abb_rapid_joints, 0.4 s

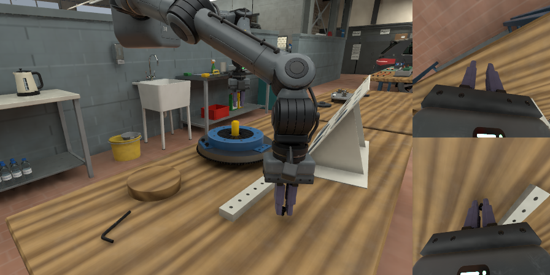R joints 73 38 -126 27 -52 32 -2, 541 -573 892, 0 0 -100, -99 -11 0, 11. L joints 89 28 -116 115 -66 -12 107, 365 123 977, -1 0 -100, 92 38 -1, 25. Torso joints 558. Base. Camera 484 -1049 1218, -22 92 -33, 97 23 -2
T_ROB_R: MoveAbsJ [72.8,37.6,-125.7,26.5,-51.8,31.7,-1.8], vmax, fine, tool0;
T_ROB_R: g_MoveTo 11.4;
T_ROB_L: MoveAbsJ [88.9,28.1,-115.9,115.1,-66.1,-11.5,107.1], vmax, fine, tool0;
T_ROB_L: g_MoveTo 24.8;
Set_torso [558.1];
Set_base [0.0,0.0,0.0];

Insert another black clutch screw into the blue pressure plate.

T_ROB_R: MoveAbsJ [82.4,49.3,-119.0,55.4,-57.7,14.6,-6.5], vmax, fine, tool0;
T_ROB_R: g_MoveTo 0.4;
